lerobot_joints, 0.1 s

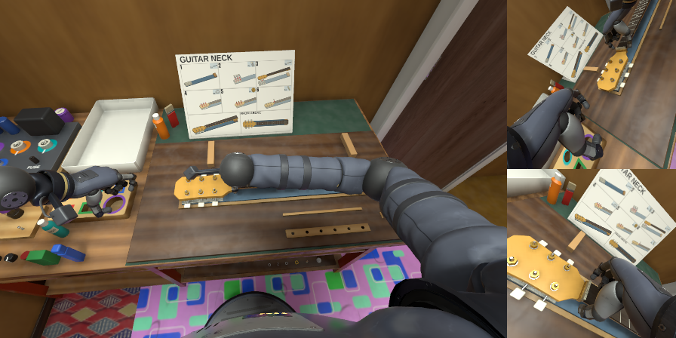R joints 54 21 -80 107 20 -92 84, 493 -11 933, 0 0 -100, 100 -8 0, 37, tips 15 10 125, 15 81 126, 6 44 73, -10 40 65, -21 39 59. L joints 69 82 -88 123 73 -40 5, 436 283 994, 0 1 -100, -77 63 1, 36, tips 15 -12 112, 15 -82 113, 6 -43 74, -10 -41 66, -21 -40 59. Torso joints 789. Base. Head -9 54. Camera 122 -11 1493, 58 -9 -81, -16 -99 0
{"right_j1.pos": 54.0, "right_j2.pos": 20.7, "right_j3.pos": -80.4, "right_j4.pos": 107.3, "right_j5.pos": 19.7, "right_j6.pos": -92.0, "right_j7.pos": 83.9, "right_grip.pos": 39, "right_thumb_x.pos": 14.9, "right_thumb_y.pos": 10.4, "right_thumb_z.pos": 124.6, "right_index_x.pos": 15.3, "right_index_y.pos": 81.4, "right_index_z.pos": 125.7, "right_middle_x.pos": 6.1, "right_middle_y.pos": 43.7, "right_middle_z.pos": 73.3, "right_ring_x.pos": -9.9, "right_ring_y.pos": 39.9, "right_ring_z.pos": 65.5, "right_little_x.pos": -21.1, "right_little_y.pos": 39.3, "right_little_z.pos": 59.1, "left_j1.pos": 68.9, "left_j2.pos": 82.0, "left_j3.pos": -87.8, "left_j4.pos": 123.4, "left_j5.pos": 73.3, "left_j6.pos": -39.6, "left_j7.pos": 5.5, "left_grip.pos": 37, "left_thumb_x.pos": 15.4, "left_thumb_y.pos": -11.7, "left_thumb_z.pos": 112.4, "left_index_x.pos": 15.2, "left_index_y.pos": -82.1, "left_index_z.pos": 113.3, "left_middle_x.pos": 6.4, "left_middle_y.pos": -43.0, "left_middle_z.pos": 74.0, "left_ring_x.pos": -9.9, "left_ring_y.pos": -40.7, "left_ring_z.pos": 65.7, "left_little_x.pos": -21.2, "left_little_y.pos": -39.5, "left_little_z.pos": 59.5, "t1.pos": 789.3, "forward.pos": 0.0, "left.pos": 0.0, "turn_left.pos": 0.0, "pan.pos": -9.0, "tilt.pos": 54.0}

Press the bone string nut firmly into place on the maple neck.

{"right_j1.pos": 54.0, "right_j2.pos": 20.8, "right_j3.pos": -80.9, "right_j4.pos": 107.0, "right_j5.pos": 19.5, "right_j6.pos": -91.6, "right_j7.pos": 84.3, "right_grip.pos": 36, "right_thumb_x.pos": 14.9, "right_thumb_y.pos": 12.4, "right_thumb_z.pos": 124.6, "right_index_x.pos": 15.3, "right_index_y.pos": 78.4, "right_index_z.pos": 125.7, "right_middle_x.pos": 6.2, "right_middle_y.pos": 43.8, "right_middle_z.pos": 74.0, "right_ring_x.pos": -9.9, "right_ring_y.pos": 40.1, "right_ring_z.pos": 66.3, "right_little_x.pos": -21.1, "right_little_y.pos": 39.3, "right_little_z.pos": 58.1, "left_j1.pos": 68.8, "left_j2.pos": 82.0, "left_j3.pos": -87.8, "left_j4.pos": 123.4, "left_j5.pos": 73.2, "left_j6.pos": -39.6, "left_j7.pos": 5.5, "left_grip.pos": 38, "left_thumb_x.pos": 15.6, "left_thumb_y.pos": -11.0, "left_thumb_z.pos": 112.1, "left_index_x.pos": 15.4, "left_index_y.pos": -82.7, "left_index_z.pos": 113.1, "left_middle_x.pos": 6.4, "left_middle_y.pos": -43.1, "left_middle_z.pos": 74.1, "left_ring_x.pos": -9.9, "left_ring_y.pos": -40.6, "left_ring_z.pos": 65.8, "left_little_x.pos": -20.9, "left_little_y.pos": -39.5, "left_little_z.pos": 59.5, "t1.pos": 789.5, "forward.pos": 0.0, "left.pos": 0.0, "turn_left.pos": 0.0, "pan.pos": -9.0, "tilt.pos": 54.0}
